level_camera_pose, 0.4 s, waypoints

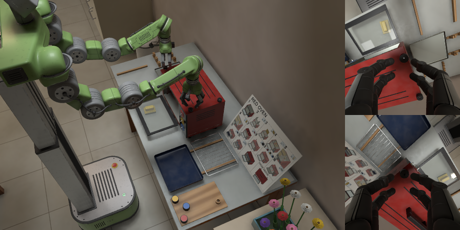R 49 1144 1026, 0 100 0, -95 0 30, 34, tips 18 -25 146, 18 25 147, -18 24 146, -18 -25 147. L -83 1143 1347, 0 100 0, 1 0 100, 35, tips 18 25 146, 18 -26 147, -18 -25 147, -18 25 147. Base. Camera 1442, -3 77 64, 100 5 0
R512786507500600500405500530034t500500500i500500500m500500500r500500500 L479786587500600500501500600035t500500500i500500500m500500500r500500500 B500500500

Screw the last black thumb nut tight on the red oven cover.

R510788505500600499418500443034 L477788589500600500426500568035
